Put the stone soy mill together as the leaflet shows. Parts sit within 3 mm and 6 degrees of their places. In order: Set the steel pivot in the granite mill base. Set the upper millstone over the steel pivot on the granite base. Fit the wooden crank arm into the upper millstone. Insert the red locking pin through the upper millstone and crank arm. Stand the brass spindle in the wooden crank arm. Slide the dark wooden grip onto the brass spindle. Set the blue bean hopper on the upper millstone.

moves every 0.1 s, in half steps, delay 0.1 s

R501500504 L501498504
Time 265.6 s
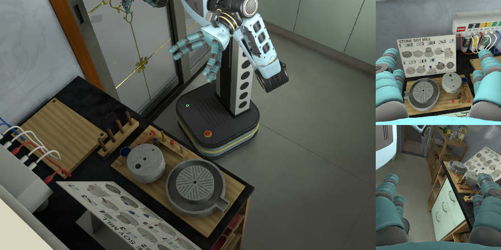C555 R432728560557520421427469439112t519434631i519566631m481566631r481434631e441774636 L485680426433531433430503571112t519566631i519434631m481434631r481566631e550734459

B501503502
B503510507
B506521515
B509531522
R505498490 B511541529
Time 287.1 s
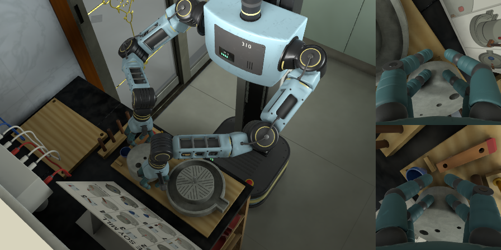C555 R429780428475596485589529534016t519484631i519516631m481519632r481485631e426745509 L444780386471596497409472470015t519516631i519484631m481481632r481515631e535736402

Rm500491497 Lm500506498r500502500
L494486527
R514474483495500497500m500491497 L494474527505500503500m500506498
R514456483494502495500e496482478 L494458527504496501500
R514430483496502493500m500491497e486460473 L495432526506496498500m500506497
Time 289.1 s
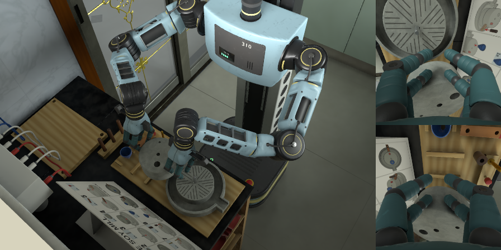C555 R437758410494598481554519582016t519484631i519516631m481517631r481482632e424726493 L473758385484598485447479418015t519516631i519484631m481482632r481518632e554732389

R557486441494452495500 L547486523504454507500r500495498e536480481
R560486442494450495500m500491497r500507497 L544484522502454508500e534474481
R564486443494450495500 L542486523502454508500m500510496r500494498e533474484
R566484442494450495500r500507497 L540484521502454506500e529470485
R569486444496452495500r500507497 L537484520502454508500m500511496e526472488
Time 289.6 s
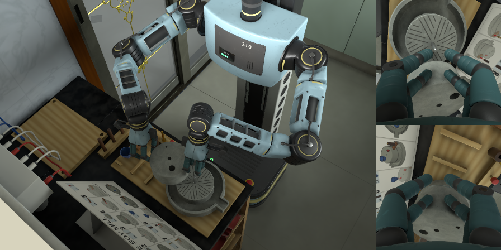C555 R443758399500598480526519595016t519484631i519516631m481517631r481483631e429724483 L485758387489598481475479405015t519516631i519484631m481482632r481517631e563728385

R571486445496452493500m500490496 L535484519502454508500r500494498e524470489
R573486445496452493500r500507497 L532486517502452508500e520468490
R576486446496450493500m500489496r500508497 L532486517500452506500m500512495e518464490
R579486449496450495500 L529486514500454506500e520468492
R577486452496452495500 L525484513500454506500e517466493
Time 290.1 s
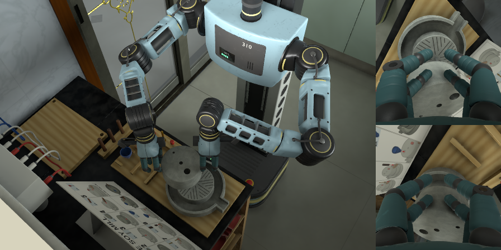C555 R451758389507598481498519598016t519484631i519516631m481517631r481483631e435721475 L494758389495598479503479402015t519516631i519484631m481482632r481517631e569723383

R575488458498458494500 L520484511500460508500m500513495r500493497e511462495
R569488467498464494500 L513484509498464509500e511464495
R560488476498472492500m500488496 L506484505498472507500e505468496
R550488487498478492500 L497484503498478507500m500514494e501474498
R541488496r500509497 L490486503e499482498
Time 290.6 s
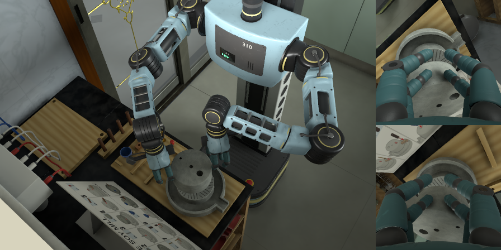C555 R459757379511598483473519594016t519484631i519516631m481517631r481483631e446717465 L502758391500598478528479406015t519516631i519484631m481482631r481517631e573716381

Rm500488495 L486486502r500493497
Lm500515494r500492497
R530488508
Rm500487495r500509496
Lm500515494
R528490508500496494500r500510496
R528492508500494494500m500487494 L483488499498502507500m500516494r500491497
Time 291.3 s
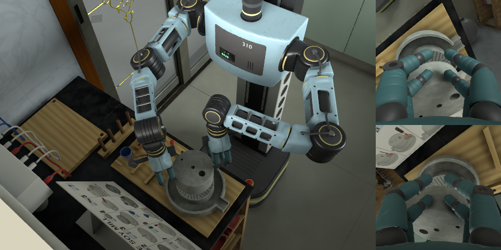C555 R460757379512598483470520593016t519484631i519516631m481517632r481483631e447717464 L502758391501598478530479407015t519516631i519484631m481483631r481517631e574715381

R526494509500492492500 L484490501
R526496509500492492500m500486494 L484492503497500505500
R526498511500492492500 L484492503m500516493
R526500511500494492500 L484492503497498503500r500490497e485490500
R526500511500494492500 L484492503m500516493e484482501
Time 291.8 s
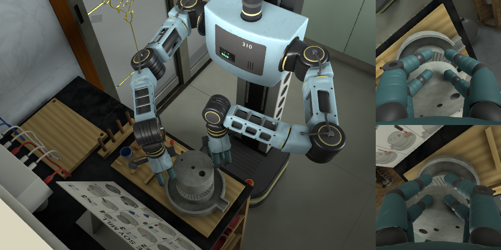C555 R460759379514598483468520593016t519484631i519516631m481517631r481483631e447718464 L502759392502598478530479407015t519516631i519484631m481483631r481517631e573715381

R526500509m500486494 L484494501e487480500
R524500510 L484496501e490486503
R526502509m500485494r500511496 L484500501m500517493r500490497
R526504509 L484502501
R526508511500496494500 L485506500497500505500
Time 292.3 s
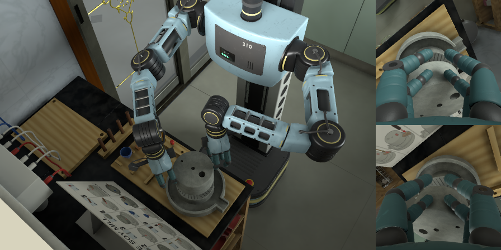C555 R460761378515598483468521592016t519484631i519516631m481517631r481483631e447718464 L502760392503598478530479407015t519516631i519484631m481483631r481517632e573713381

R524504510 L483502499m500517492r500489496
hold
R524492510
Rm500484494
hold
L485486498r500488495
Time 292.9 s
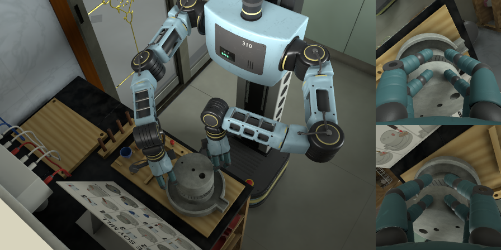C555 R460763379515597483468521592016t519484631i519516631m481517631r481483631e447719465 L502763392503598478530478407015t519516631i519484631m481484631r481517632e573714381

R526490509 L485488498
R526500509500498494500m500484493r500512495 L483498499
R526512511500500494500 L483510499498498507500
R526524511 L482520497
R526530509 L482526497r500488495
R526528509m500483493 L482524497
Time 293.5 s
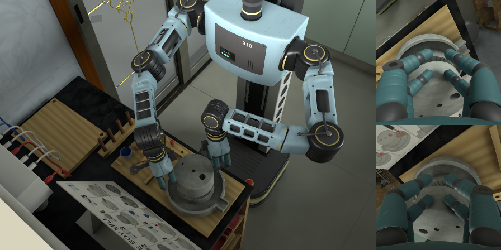C555 R460767379515597483469521593016t519484631i519516631m481517631r481483631e447722465 L502766392504598479531479407015t519516631i519484631m481484631r481517632e573716382

R526524509 L482520497
R526518509 L483516499
R526514509 L483512499r500487494
R528510508
R527510506
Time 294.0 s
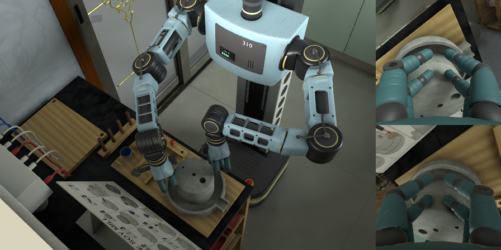C555 R460772379515597483469521593016t519484631i519516631m481515630r481482631e448723465 L502771393503598478531478407015t519516631i519484631m481486630r481518631e573718382

Rr500515495 Lm500514494
Rr500516495 L481504493499500502500m500513495r500484494
Rm500487495r500517494 Lm500513496r500483495
Lm500512496
Rm500488496r500518494 Lm500511497r500482495
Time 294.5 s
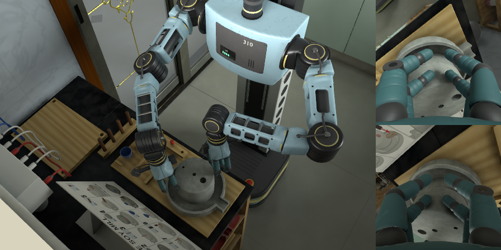C555 R460772379516597483469521593016t519484631i519516631m481514630r481481631e448723465 L502772393502597478531478407015t519516631i519484631m481487629r481519631e573718382

R524506503t500498500i500502500m500490497r500516494 L486502494t500502500i500498500m500508497r500484495
R519506501m500491497 L491502497m500508498
R512506498m500492497r500517494 L498502499i500498500m500507498r500484495
R503506497501498498500 L505502503m500506499
R495502497m500493498r500515495 L512500505m500505499r500484495
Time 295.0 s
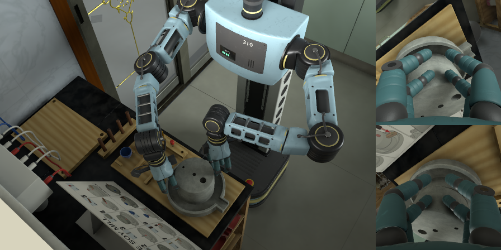C555 R460773379517597483469521593020t519482631i519518631m481514630r481484630e449723464 L502772393501597478531478408019t519518631i519483631m481486630r481518631e574718382

R489496497r500511496 L517494507m500504499
R485476498m500498500r500505498 L517476507m500501500r500493497
R488448502m500505502r500496502 L513448509m500496501r500504501
R492436502m500508503r500490504 L508438506m500493502r500511504
R497450503m500508502r500488504 L503452503m500493502r500512504
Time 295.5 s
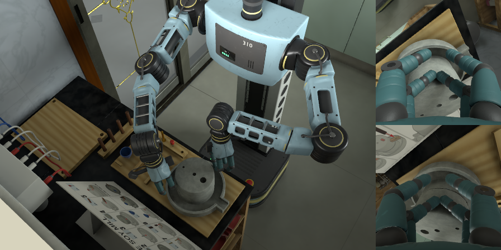C555 R458769378518597484469521593020t519482631i519518631m481511629r481493627e449720463 L505768393501597477531478408019t519518631i519482631m481488630r481506627e577716381

Lr500510503
hold
hold
hold
L501498504
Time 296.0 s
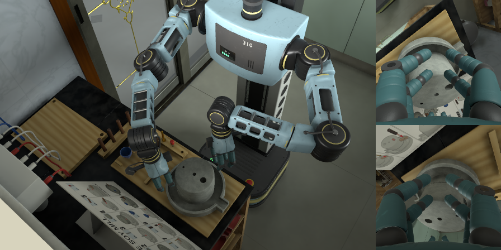C555 R458764377517597484469521593020t519482631i519518631m481518631r481483631e450718463 L505763393501597478531478408019t519518631i519482631m481483631r481518631e577715381

hold
Rr500499500
R500500506
hold
hold
R499498504
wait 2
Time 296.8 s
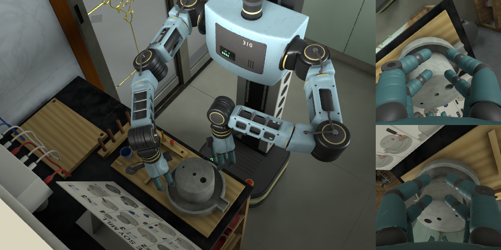C555 R458764378518597484469521593020t519482631i519518631m481518631r481482631e449718463 L505763394501597478531478408019t519518631i519482631m481483631r481518631e577715381

R498482507t500490500i500510500m500510500r500490500 L502482499t500510500i500490500m500489500r500510500
R494472514499498502500 L505466496500504500500
R476480539498492509500 L509462489504526501500i500491500r500509500
R459500565497484518500 L513468481507552502500
R443524588497476524500e416542575 L517476474511576503500
R435538603496472528500e412544589 L521480466513588502500e567492509
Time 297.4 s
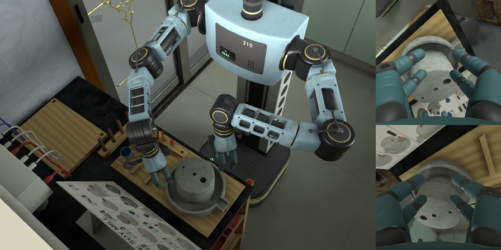C555 R455762382514598483465520591039t519472631i519527632m481527631r481473631e443719467 L506758392498598480521480404039t519528631i519473631m481472631r481527631e580713381

R433546610496472528500 L520484463513594502500
R432548613497472530500 L519486461514596504500
R432550613497472530500 L519488461509598508500
R432552613497470530500 L518488461503598511500
R432550613499470530500 L518488461497596518500
